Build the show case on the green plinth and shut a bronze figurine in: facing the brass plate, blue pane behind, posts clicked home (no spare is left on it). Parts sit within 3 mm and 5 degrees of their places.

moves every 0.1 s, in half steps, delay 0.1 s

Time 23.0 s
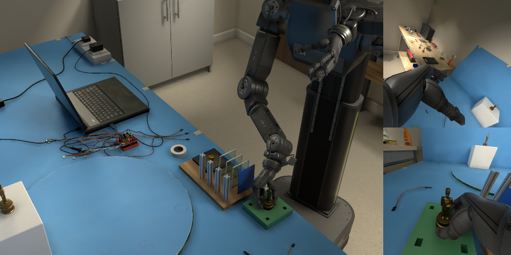C536 R562776521521582447408499461025t515513604i513565605m506536562r492534555l483533549e558728627 L574642522408536486481488597080t513510603i518411604m503411605r489410602l476412586e680622528

Rt497494500
Ri500499500
Rt498502500i500497500
Rt499505500i500495500
Ri500495500
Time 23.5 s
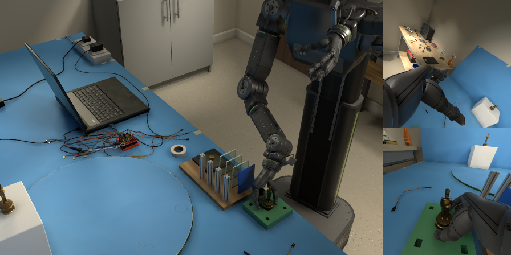C536 R562776521521582447408499461032t514508605i513571605m506536563r492534556l482533550e558728627 L574642522408536486481488597080t513510603i518411604m503411605r489410602l476412586e680622528

Ri500495500
Rt499505500i500495500
Ri500495500
Ri500495500
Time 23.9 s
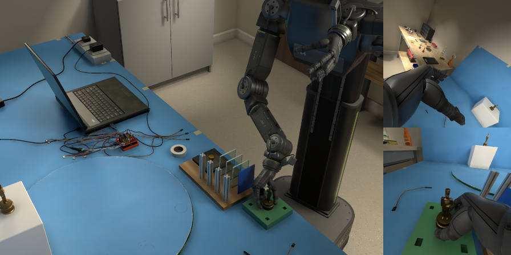C536 R562776522521582447408499461027t514511605i513564605m506536563r492534556l482533550e558728627 L574642522408536486481488597080t513510603i518411604m503411605r489410602l476412586e680622528

Rt498505500i500495500
Ri500495500
Rt498505500i500495500
Rt498506500i500499500
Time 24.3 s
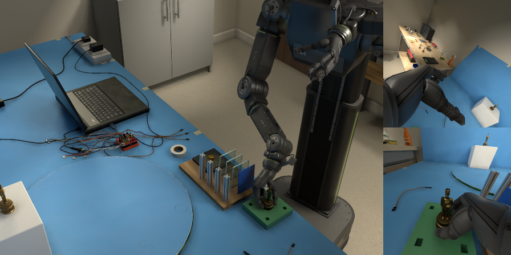C536 R562776522521582447408499461022t514513605i513559606m506536562r492534556l482533550e558728627 L574642522408536486481488597080t513510603i518411604m503411605r489410602l476412586e680622528

Rt498503500
Rt499508498i501493498m500500499r500500499
Rt499514497i502485496m500500497r500500497l500500498
Rt500520495i503481494l501500498
Ri502483495m500500497
Rm500500497r500500498l501501498
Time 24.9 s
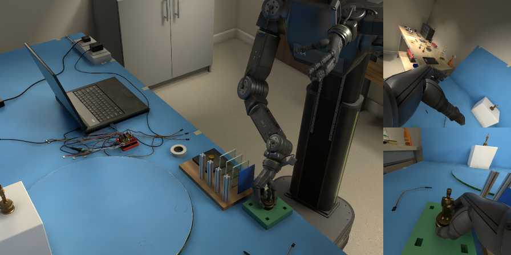C536 R562776522521582447408499461018t515515604i513556605m506536560r492534553l482533548e558728627 L574642522408536486481488597080t513510603i518411604m503411605r489410602l476412586e680622528

Rr500500498
Ri502483495m500500497r500500498l500500498
Rr500500498l500500498
hold
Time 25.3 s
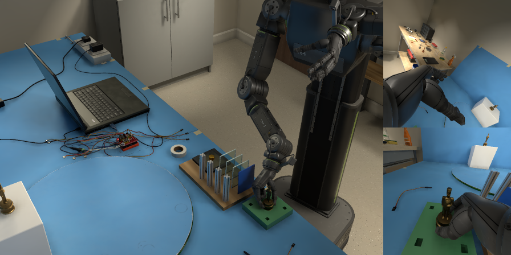C536 R562776521521582447408499461018t515516604i513556605m506536557r492534551l483533546e558728627 L574642522408536486481488597080t513510603i518411604m503411605r489410602l476412586e680622528

R499500502500498500500m500500498r500500498l500500498
R499500502500492500500
Rt499510499i501492498m500500499
R499500502499494502500t499500500i500500501m500500501r500500501l500500501
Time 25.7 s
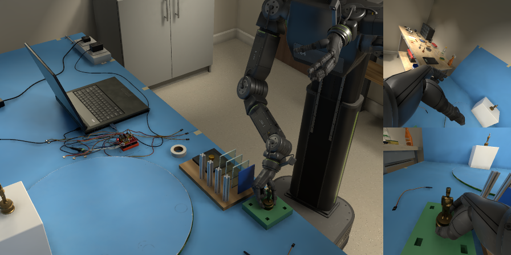C536 R562776522522582448409499459018t515516604i512556605m506536554r492534549l482533544e557728627 L574642522408536486481488597080t513510603i518411604m503411605r489410602l476412586e680622528

Rt500499500i500501500
Rt500499500i500502500
R500500500500498500500t500499500i500503500
Rt500498500i500504500
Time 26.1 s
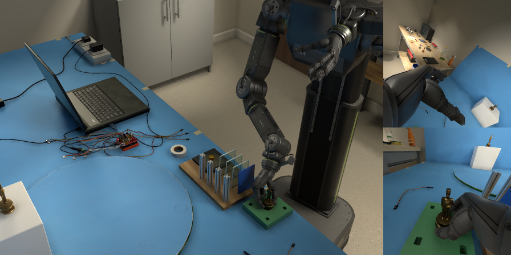C536 R562776522523582448409498458020t515513605i513556605m506536555r492533550l482533545e557728627 L574642522408536486481488597080t513510603i518411604m503411605r489410602l476412586e680622528

Rt499492500i500515500m500500502r500500502l500500501
Rt497490500i500518500m500499503r500500503l501499502
Rt496490500i500519500m499500505r500500503
Rt496493499i500512499m499500505r500501503l501499502
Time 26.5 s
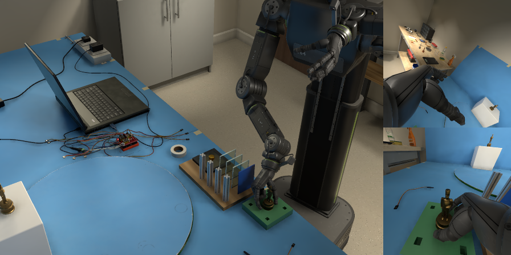C536 R562776521523582448410498457033t515507605i513570605m506536558r492533552l482533546e557728627 L574642522408536486481488597080t513510603i518411604m503411605r489410602l476412586e680622528

Ri500500501r500500502
Rt496496499i500495501l500500501
Rt496498500r500500501l500500501
Rt495498500i500496500
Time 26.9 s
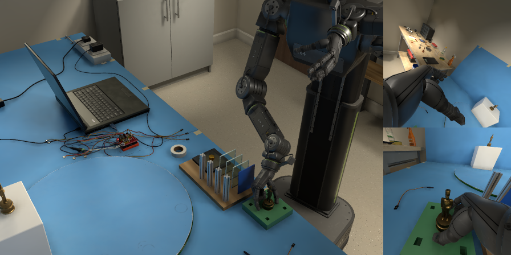C536 R562776521523582448410498457038t514503604i513573606m505536562r492533554l483532548e556728627 L574642522408536486481488597080t513510603i518411604m503411605r489410602l476412586e680622528

Rt497501500i500500499l500501502
Rt498503500i500498500
Rt499512500i500491500m500500499r500500499l500501500
Rt500519499i502483499m500500497r500500497l500500498
Rt500522498i502482497
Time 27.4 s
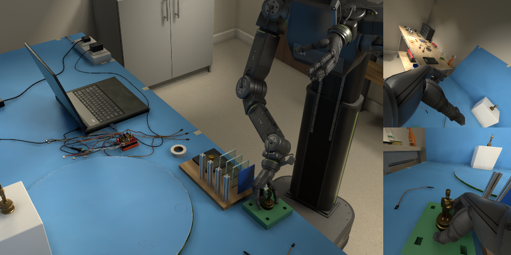C536 R562776521523582448410499457031t514507605i513566606m505536562r492534555l482533550e557728627 L574642522408536486481488597080t513510603i518411604m503411605r489410602l476412586e680622528

Rt499514498i501492498m500500497l501500498
Rt497493500i498513500m500500503r500500502l500500502
Rt497490500i498516501l500500502
Rt496489500i498516500
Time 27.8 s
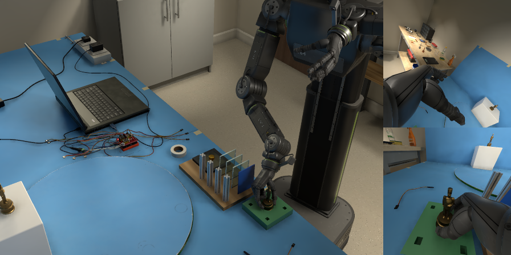C536 R562776521523582448410498457022t515515604i513564605m505536560r492534553l482533549e557728627 L574642522408536486481488597080t513510603i518411604m503411605r489410602l476412586e680622528

Rt496491500i500505500r500500501
R500500503t496493500i500498500m500501501
hold
Rt497502500i500497500
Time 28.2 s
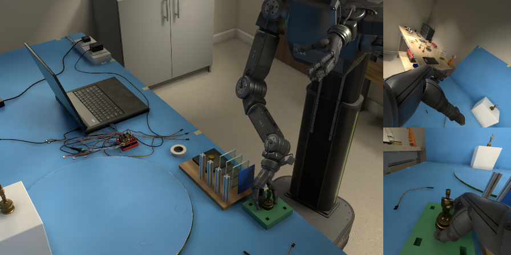C536 R562776521523582448410498457035t514507604i512572605m505537563r492534555l482533550e556728627 L574642522408536486481488597080t513510603i518411604m503411605r489410602l476412586e680622528

Rt499505500i501495500
Ri500495500
Ri500495500
Rt499505500i500495500
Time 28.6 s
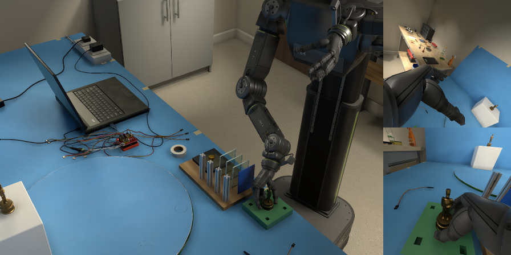C536 R562776521523582448410498457031t514508605i513567605m505537563r492534555l482533550e556728627 L574641522408536486481488597080t513510603i518411604m503411605r489410602l476412586e680622528

Ri500495500
Ri500495500
Rt498505500i500495500
Ri500495500
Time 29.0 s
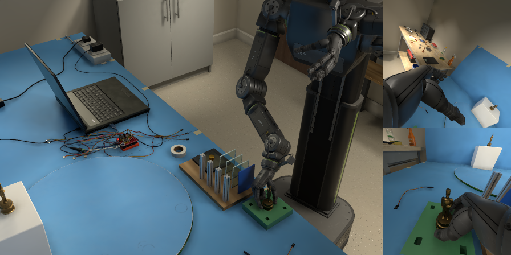C536 R562776521523582448410498457026t514510605i513561605m505537563r492534555l482533550e556728627 L574642522408536486481488597080t513510603i518411604m503411605r489410602l476412586e680622528

Rt498505500i500495500
Rt498505500i500495500
Rt498506500i500501500
Ri500501500
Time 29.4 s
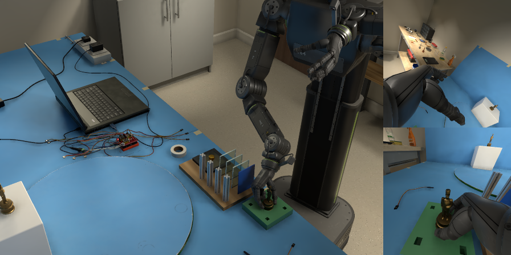C536 R562776521523582448410498457023t514512605i513559606m505537563r492534555l482533550e556728627 L574642522408536486481488597080t513510603i518411604m503411605r489410602l476412586e680622528

Rt498506500
Rt498507500
Rt498505499i500496499
Rt499511498i501490498m500500498r500500499l500500499
Rt499518496i502483496m500500497r500500497l500500498
Rt499520495i502483495
Rt499521495i502483495m500500497l501500498
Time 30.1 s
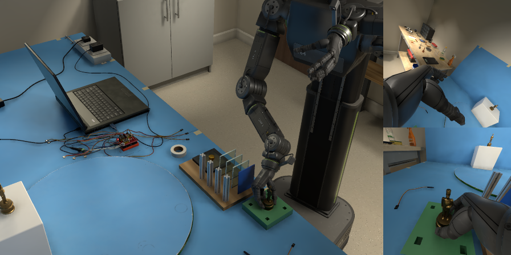C536 R562776521523582448410499457019t515514605i513556605m505537561r492534554l482533549e556728627 L574642522408536486481488597080t513510603i518411604m503411605r489410602l476412586e680622528

Rm500500497r500500498l501501498
Rr500500498
Rm500500497r499500498l500500498
hold
Rm500500498r500500498l500500498
R499500502500496500500m500500498
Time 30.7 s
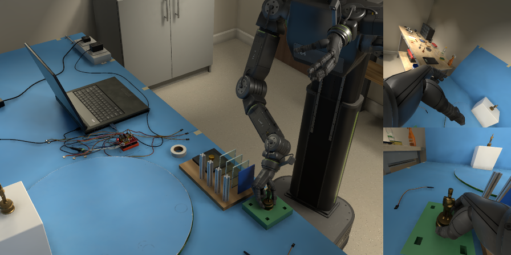C536 R562776521523582448410498457018t515516605i512556605m505537556r492533550l482533545e556728627 L574642522408536486481488597080t513510603i518411604m503411605r489410602l476412586e680622528

R497500500500486500500
R497500500500482500500t499510499i501491498
Rt499500500i500499500m500500501r500500501l500500501
Rt500499500i500501500
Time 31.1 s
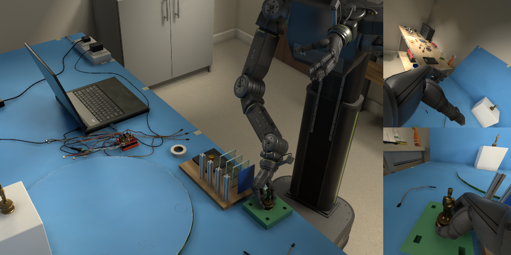C536 R562776521527582450413499451018t515515605i512555605m505537554r492534549l482534544e555728628 L574641522408536486481488597080t513510603i518411604m503411605r489410602l476412586e680622528

Rt500499500i500503500
Rt500499500i500504500
Rt500499500i500505501
Rt499493499i500514500m500500502r500500502l500500501
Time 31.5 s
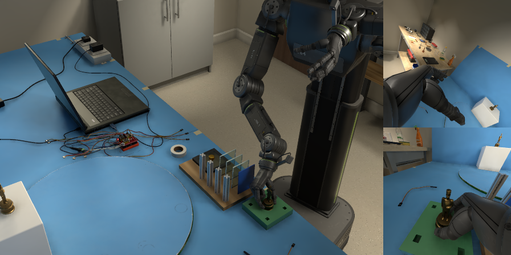C536 R562776521527582450414499450022t515512605i513557605m505537555r492534550l482534545e554727628 L574642522408536486481488597080t513510603i518411604m503411605r489410602l476412586e680622528

Rt497491499i500517500m500500505
Rt497493499i500517499l500500501
Rt498498500i500512499m500500504r500500502l500500501
Rt497499500i500501500m500500503l500500501
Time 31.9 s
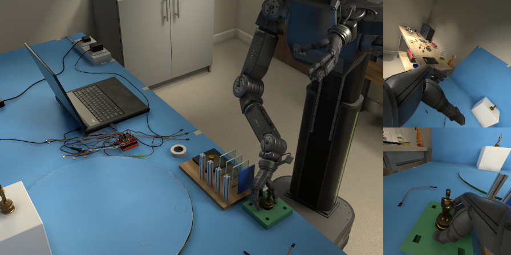C536 R562776521528582450414499450037t514506604i513574605m505537560r492534552l482534546e554727628 L574642522408536486481488597080t513510603i518411604m503411605r489410602l476412586e680622528

Rt497500501i500496501l500500501
Ri500494501r499500503l500499503
Rt497500500
Rt497500500i500498500r500500502
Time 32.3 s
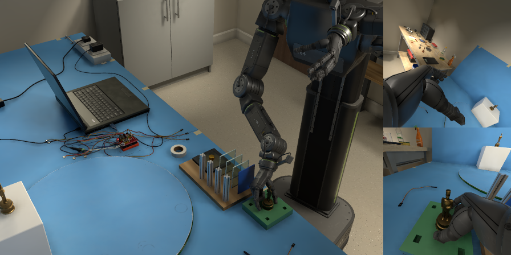C536 R562776521528582450414499450035t514507605i513572605m505537562r492533554l482533548e554727628 L574642522408536486481488597080t513510603i518411604m503411605r489410602l476412586e680622528

Rt496499500
R500498503
R500486507
R499470512t497500499i500497500
R498454513t500507499i500491500
